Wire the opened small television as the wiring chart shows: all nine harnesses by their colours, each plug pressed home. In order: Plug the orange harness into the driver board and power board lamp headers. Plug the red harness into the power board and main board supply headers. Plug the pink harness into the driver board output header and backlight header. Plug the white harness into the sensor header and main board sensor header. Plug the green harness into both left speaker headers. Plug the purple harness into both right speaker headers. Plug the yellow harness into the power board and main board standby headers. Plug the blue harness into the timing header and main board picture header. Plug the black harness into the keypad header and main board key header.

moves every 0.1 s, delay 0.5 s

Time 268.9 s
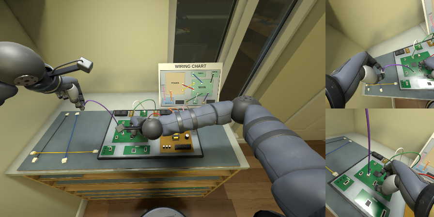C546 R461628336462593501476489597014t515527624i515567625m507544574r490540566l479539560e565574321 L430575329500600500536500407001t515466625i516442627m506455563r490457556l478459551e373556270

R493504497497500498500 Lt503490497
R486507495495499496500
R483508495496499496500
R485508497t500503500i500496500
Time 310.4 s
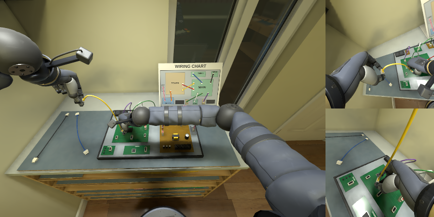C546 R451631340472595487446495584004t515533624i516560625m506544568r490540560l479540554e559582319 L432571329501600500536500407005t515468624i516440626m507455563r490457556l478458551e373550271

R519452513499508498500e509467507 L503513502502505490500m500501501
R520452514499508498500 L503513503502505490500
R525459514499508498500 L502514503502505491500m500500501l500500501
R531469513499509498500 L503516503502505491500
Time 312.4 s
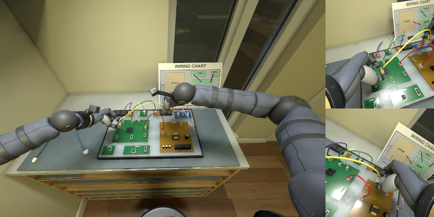C546 R504620357479598496497503600004t516533625i516560625m507544563r490542556l478541551e594571313 L448622342553585502505499400004t515467624i516441626m507456563r490457556l478459551e370575256

hold
hold
hold
R500506501497499501500t501513496i502487496m500501500r500501500 L500500500
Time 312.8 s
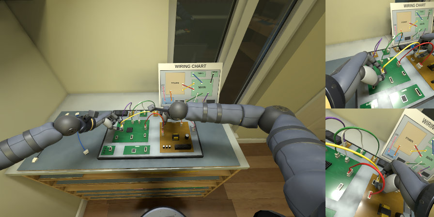C546 R502636355479598497501504600004t516533625i516560625m507544563r490542556l478541551e591579312 L449626342559581501502500400005t515468624i516441626m507456565r490458558l479459553e370577255

R500512501495498503500
R500511501t501514496
R500505501
R499504502499499500500i502487496
R498504503
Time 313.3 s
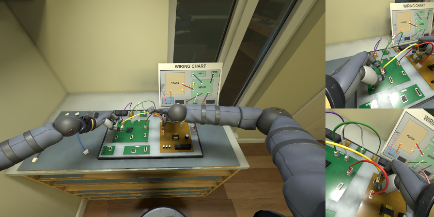C546 R502637356479598495500505600004t516533625i516560625m507544563r490542556l478541551e591580312 L449626343559581502502500400005t515468624i516440626m506456566r490458558l479460553e370577256

R498504504502498503500
R499504503506497506500
R502504499508502507500
R504504497509507509500
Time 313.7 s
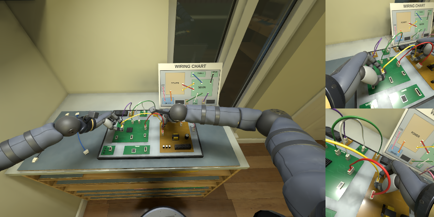C546 R502639356476597492499508600004t516533625i516559625m507545563r490543556l478541551e591581312 L449626343559581502502501400005t515468624i516440626m506456566r490458558l479460553e370577256

R505504497508502510500
R505504497506496509500
R506505497504498505500
R505505497501504501500e503502497
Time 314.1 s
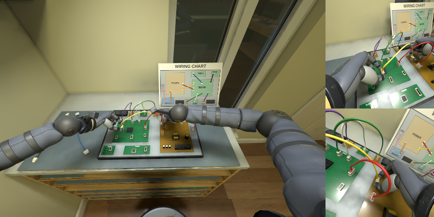C546 R501640357470595498497501600004t517533625i516559625m507545563r490543556l478541551e593583310 L449626343559581502502500400005t515468624i516440626m506456566r490458558l479460553e370577256

R500504499497503493500
R495504501495500487500
R495504501496499490500
R499504500498499495500
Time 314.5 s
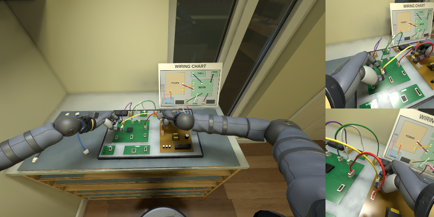C546 R502640356459591507498491600004t517533625i516560626m507545563r490543556l478541551e599587304 L449626343559581502502500400005t515468624i516440626m506456566r490458558l479460553e370577256

hold
hold
R502504501497498499500t500517494i502483494
R503504501495497499500t501526489i504475489
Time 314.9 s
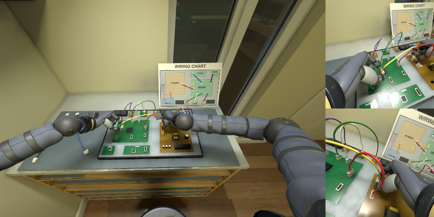C546 R502640356469595504499495600004t516533625i516560626m507545563r490543556l478541551e595584308 L449626343559581502502500400005t515468624i516440626m506456566r490458558l479460553e370577256

R503506500501502499500t502529488i505472487
R503507498507507500500t502529488
R503507498503504500500
R502508500498499500500
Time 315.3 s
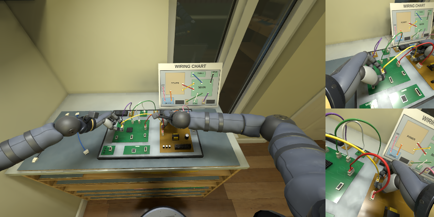C546 R502640356470596502497497600004t516533625i516560626m507545563r490543556l478541551e594583309 L449626343559581502502500400005t515468624i516440626m506456566r490458558l479460553e370577256

R502508501497498499500
hold
hold
R502508500498500499500t502533485i506468484
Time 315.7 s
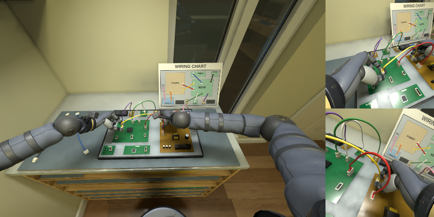C546 R502640356470595507501493600003t517534624i516560626m507545563r490543556l478541551e594585309 L449626343559581502502501400005t515468624i516440626m506456566r490458558l479460553e370577256

Rt503536482i507465481
R502509499502500499500t503537481i507464480
R502509499506500499500
R503510500501501499500
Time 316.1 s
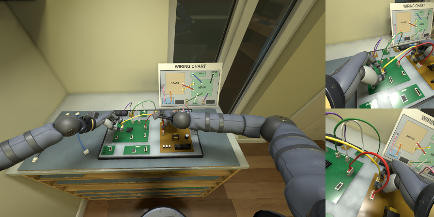C546 R502640356470595504499495600003t517534624i516560626m507545563r490543556l478541551e595585309 L449626343559581502502501400005t515468624i516440626m506456566r490458558l479460553e370577256

R503510501494501499500
R502510501498500499500e499499501
R502511499504500499500
R502510500
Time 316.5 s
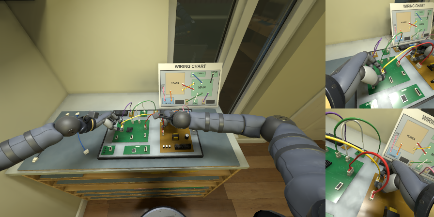C546 R502640356470595506498493600002t517535624i516560626m507545563r490543556l478541551e595586308 L449626343559581502502501400005t515468624i516440626m506456566r490458558l479460553e370577256

R502508501498501499500
R502508501496501499500
hold
hold
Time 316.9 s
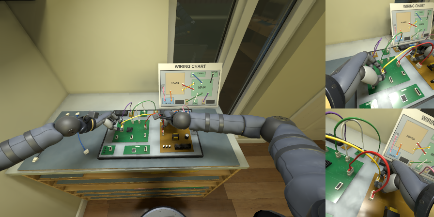C546 R502641356470595507498492600002t517535624i516560626m507545563r490543556l478541551e595585308 L449626343559581502502501400005t515468624i516440626m506456566r490458558l479460553e370577256

hold
R501504500t503536482
R500500500t501526489i505473487m500500502r500499502l500499501 L500500501499500500500
R500500500t499507497i501492496m500500504r500498506l501499505
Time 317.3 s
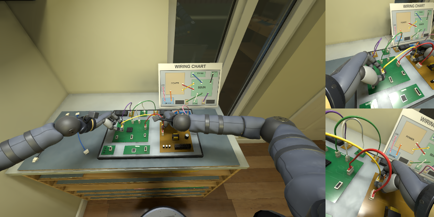C546 R502641356470595507499493600002t517535624i516560626m507545563r490543556l478541551e595585308 L449626343559581502502501400005t515468624i516440626m506456566r490458558l479460553e370577256

R501500500t498492500i499506500m500498508l501497506 L500500501499500501500
R504496499t498490500i499509500m500499509l501499506 L501500500498500502500
R507491499t498490500i499509500r500500502 L502500500498500503500
R509484496500500499500t499495500i500504500r500500502l500500503 L507501500497500504500
R511481491499500497500t500499500r500500502 L514503500497500504500
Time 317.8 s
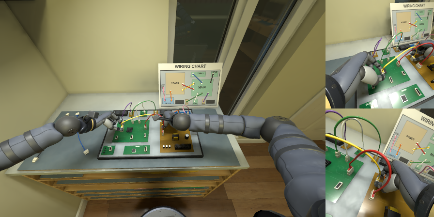C546 R502641356471595506499493600003t517535624i515560626m507545564r490542557l478541552e595585308 L449626342559581501502500400005t515468624i516440626m506456566r490458558l479460553e370577256

R509482482498500497500t500501500i500499500r500500502l500500501e509487500 L525505499497500504500
R507485473498500498500r500500502e510490498 L534508499496500504500
R505491465498499501500e510496494 L539511499496500504500
R503498462498499504500 L539513499497500504500
